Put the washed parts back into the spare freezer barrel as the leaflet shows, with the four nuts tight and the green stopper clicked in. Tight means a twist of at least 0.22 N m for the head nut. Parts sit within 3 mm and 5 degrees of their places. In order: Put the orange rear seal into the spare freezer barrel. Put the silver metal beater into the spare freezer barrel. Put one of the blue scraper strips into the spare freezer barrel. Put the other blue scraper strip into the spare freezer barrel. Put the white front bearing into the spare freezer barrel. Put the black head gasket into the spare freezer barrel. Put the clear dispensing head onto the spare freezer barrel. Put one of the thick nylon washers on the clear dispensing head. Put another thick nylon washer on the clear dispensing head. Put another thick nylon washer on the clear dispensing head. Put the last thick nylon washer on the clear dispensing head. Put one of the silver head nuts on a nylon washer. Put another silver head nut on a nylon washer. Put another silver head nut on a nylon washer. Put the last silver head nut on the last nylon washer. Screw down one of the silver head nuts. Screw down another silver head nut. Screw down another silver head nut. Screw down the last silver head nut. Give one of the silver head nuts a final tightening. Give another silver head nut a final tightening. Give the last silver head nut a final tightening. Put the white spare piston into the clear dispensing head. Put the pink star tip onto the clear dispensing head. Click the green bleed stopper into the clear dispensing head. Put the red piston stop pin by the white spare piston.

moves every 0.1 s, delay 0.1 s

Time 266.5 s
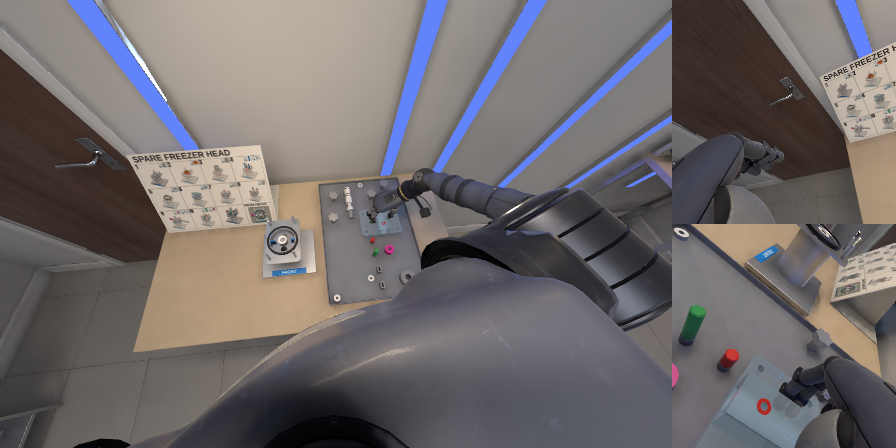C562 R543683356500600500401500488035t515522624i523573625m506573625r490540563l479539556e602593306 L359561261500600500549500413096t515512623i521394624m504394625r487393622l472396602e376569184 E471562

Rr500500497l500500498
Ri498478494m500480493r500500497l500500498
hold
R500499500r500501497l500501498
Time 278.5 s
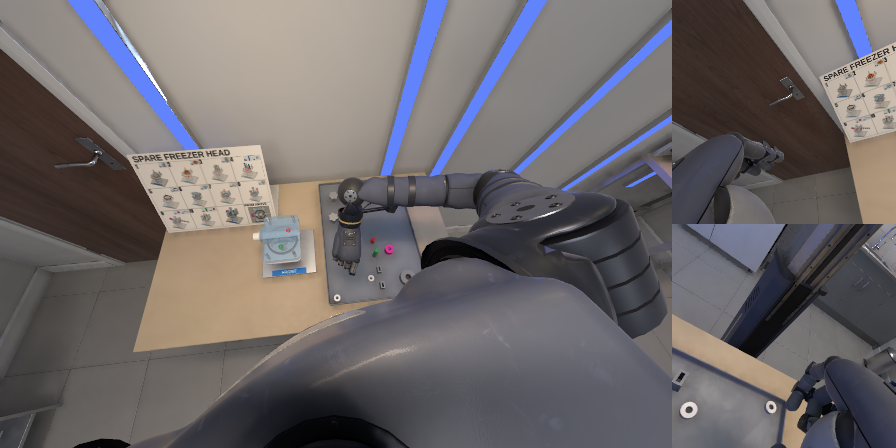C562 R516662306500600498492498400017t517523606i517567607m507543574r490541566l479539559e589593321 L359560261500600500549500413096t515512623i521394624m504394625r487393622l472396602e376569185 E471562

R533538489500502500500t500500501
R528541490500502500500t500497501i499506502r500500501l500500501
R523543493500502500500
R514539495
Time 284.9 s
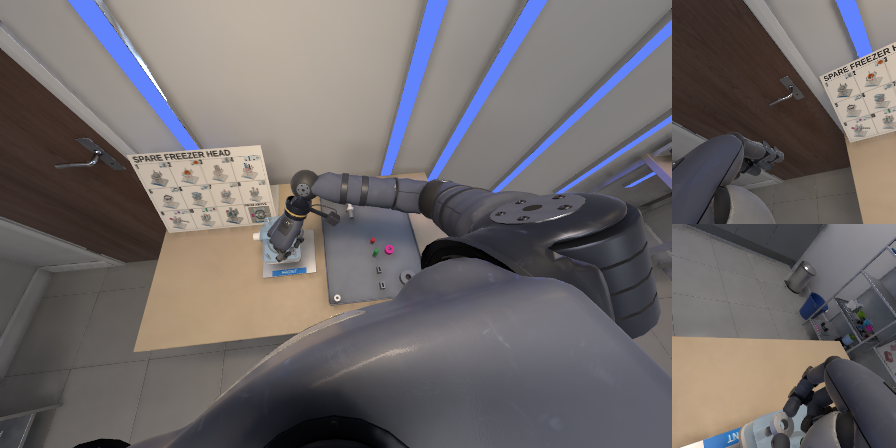C562 R468654311498600498438497421007t518531606i518562608m506544567r490541559l479541553e559604324 L359561261500600500549500413096t515512623i521394624m504394625r487393622l472396602e376569185 E471562

R501505500
R500506500
R500506500
R500505500
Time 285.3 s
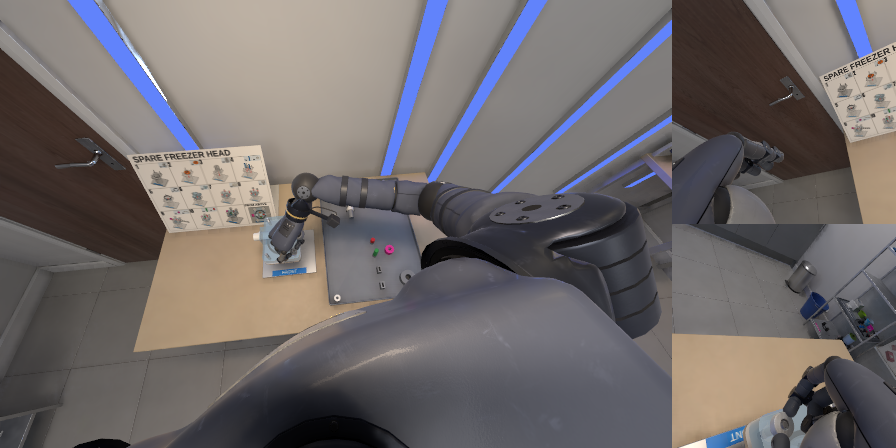C562 R468656312498600498438497421007t518531606i518562608m506544567r490541559l479541553e559605324 L359561261500600500549500413096t515512623i521394624m504394625r487393622l472396602e376569185 E471562

R500504500
R500503500
hold
hold
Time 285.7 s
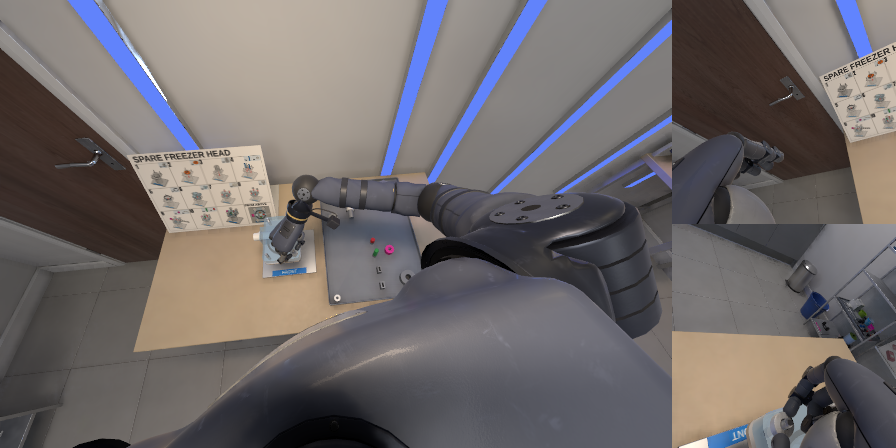C562 R468657311498600498438497421007t518531606i518562608m506544567r490541559l479541553e559605323 L359561261500600500549500413096t515512623i521394624m504394625r487393622l472396602e376569185 E471562

hold
Rt499501499i500498499
Rt501500500i500499500
Rt500498500i500501500
Rt500497501i500503500
Rt499495501i499504499
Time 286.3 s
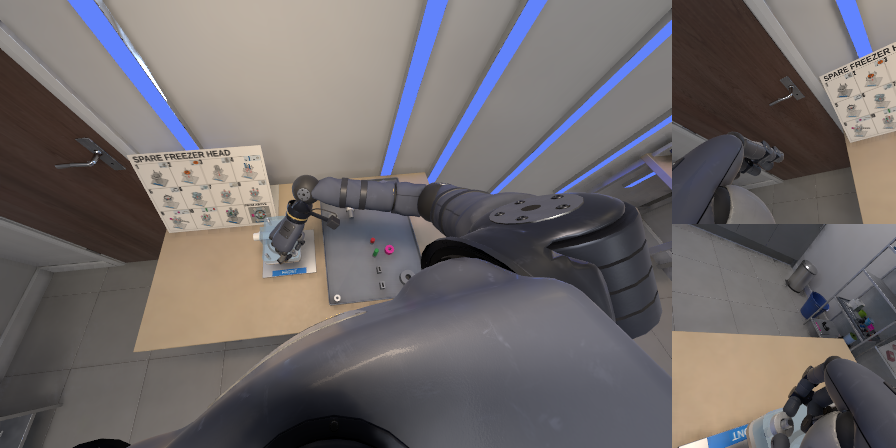C562 R468657311498600498438497421010t518529607i518564608m506544567r490541559l479541553e559605323 L359561261500600500549500413096t515512623i521394624m504394625r487393622l472396602e376569185 E471562

Rt499494500i499506499m500500502r500500502l500500501
Rt499496499i499504500m500499504r500500503l500498503
Rm500499505r500500503
Rm500499505r500500503l501498503
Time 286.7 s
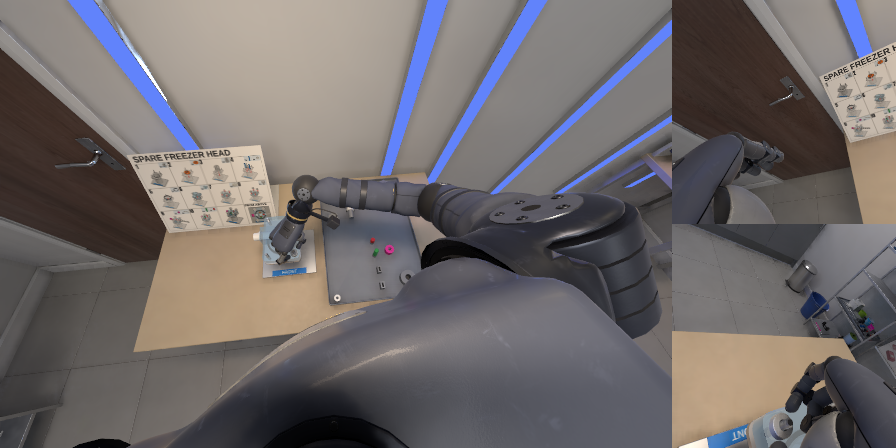C562 R468657311498600498438497421017t517524606i517569607m506544570r490541561l479539555e559605323 L359561261500600500549500413096t515512623i521394624m504394625r487393622l472396602e376569185 E471562

Rl500500502
Rr500500502
Rr500500502l500500501
Rm500500501l500500502
Rr500499501
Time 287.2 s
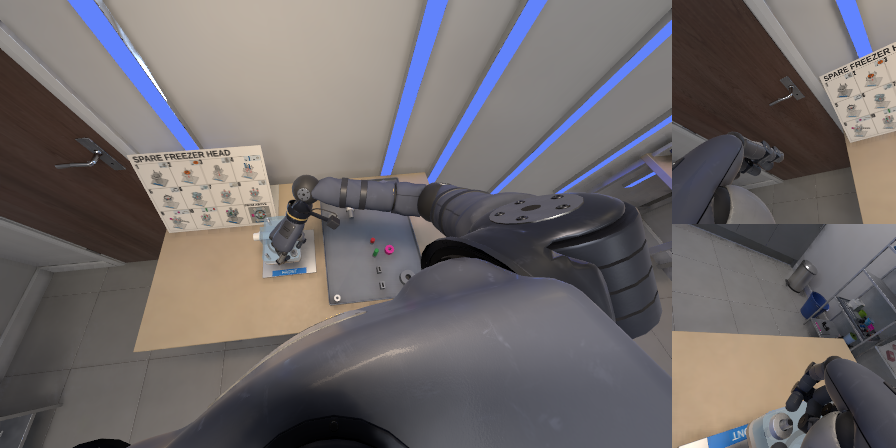C562 R468657312498600498438497421017t517524606i517569608m506543574r490541565l478539560e559605323 L359561261500600500549500413096t515512623i521394624m504394625r487393622l472396602e376569185 E471562

Rr500499501
R500493500
R500482500
R504474504500505500500t500499500i500501500
R512470509500514500500
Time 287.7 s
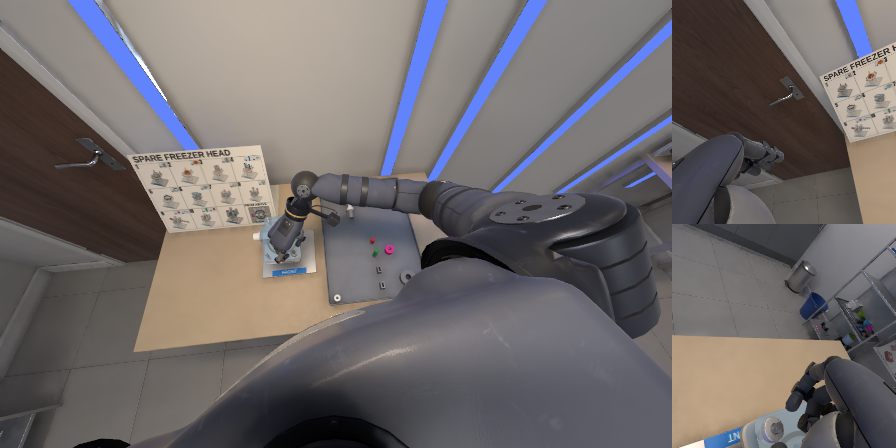C562 R469651312498600499436498423017t517524606i517569608m506543574r490540566l478539560e561603325 L359561261500600500549500413096t515512623i521394624m504394625r487393622l472396602e376569185 E471562

R521475516500521500500
R530486523500525500500
R535495527499526500500
R536500528500526500500
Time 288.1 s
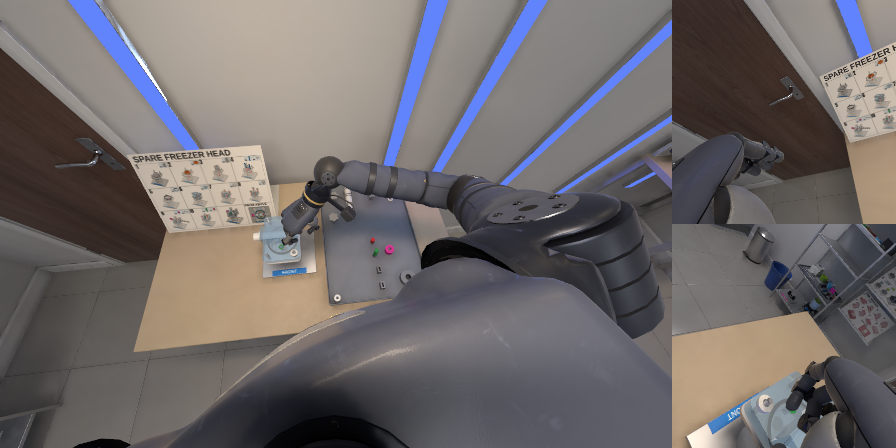C562 R480643322498600499413497451018t517523606i517570608m506543574r490540566l478539560e578598323 L359561261500600500549500413096t515512623i521394624m504394625r487393622l472396602e376569185 E471562

R535504528500527500500
R535507528500527500500
R535508528500526500500
R534509528500526500500
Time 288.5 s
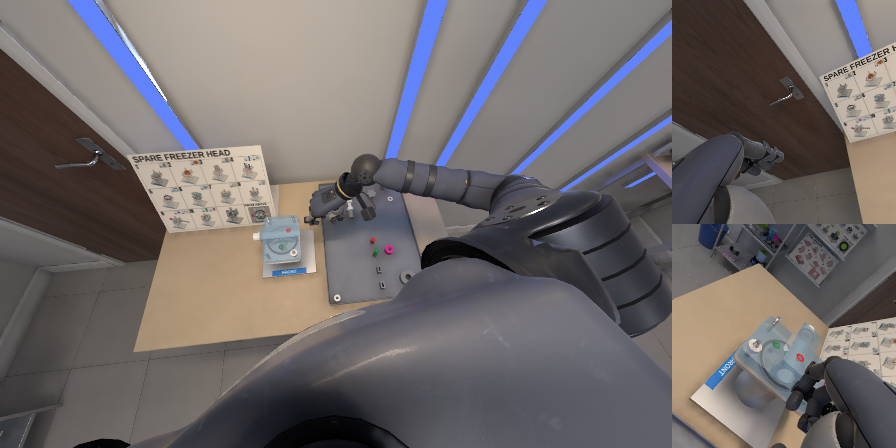C562 R496646334497600500401497489018t517523606i517570608m506543574r490540566l478539560e596590317 L359561261500600500549500413096t515512623i521394624m504394625r487393622l472396602e376569185 E471562

R534511528500527500500
R534512528500527499500
R534512527500526499500
R534513527501526500500
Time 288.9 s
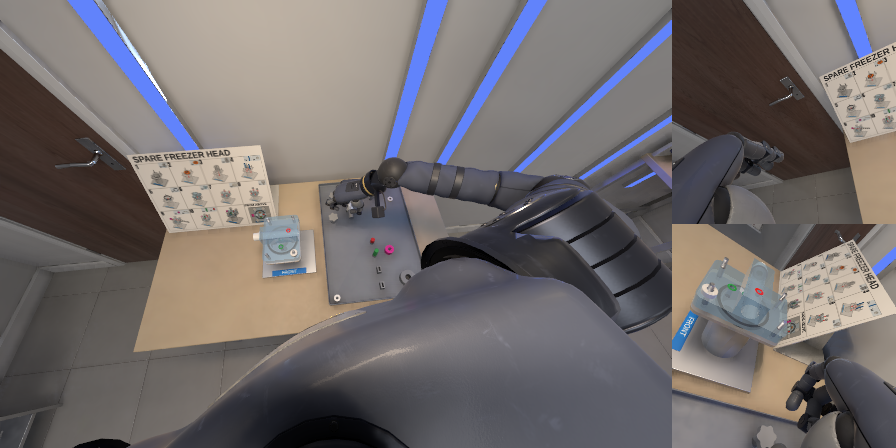C562 R511651346498600500404498529018t517523606i517570608m506543574r490540566l478539560e606584311 L359561261500600500549500413096t515512623i521394624m504394625r487393622l472396602e376569185 E471562

R534515527501527500500
R533516527500527500500
R533516527500527500500
R533517526500527499500
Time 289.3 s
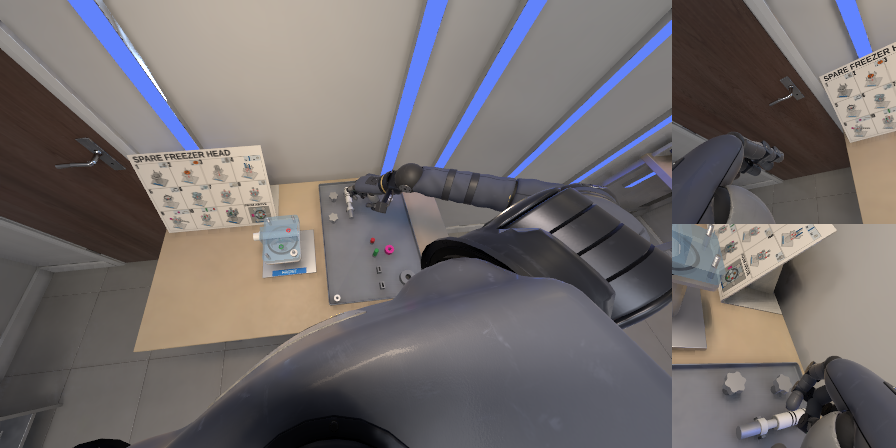C562 R525657359497600501424497565018t517523606i517570608m506543574r490540566l478539560e611584304 L359561261500600500549500413096t515512623i521394624m504394625r487393622l472396602e376569185 E471562

R532519526500527499500
R532520526501527499500
R532521525501527499500
R531523524500527500500
